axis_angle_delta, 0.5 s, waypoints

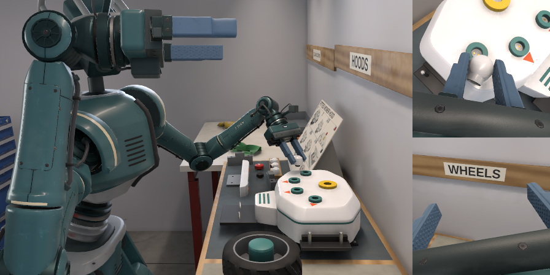R 374 -398 545, 97 22 -7, 23 -94 25, 110. L 532 276 169, 41 -59 -70, -82 -57 1, 30. Base. Camera 424 -925 550, -14 96 -24, 99 13 -7

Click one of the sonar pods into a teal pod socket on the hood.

right position: 0.0 0.0 0.0
left position: 1.0 -1.0 -0.3; rotation: -0.16 -0.15 0.98 0.2; gripper: 0.1
base: 0.0 0.0 0.0
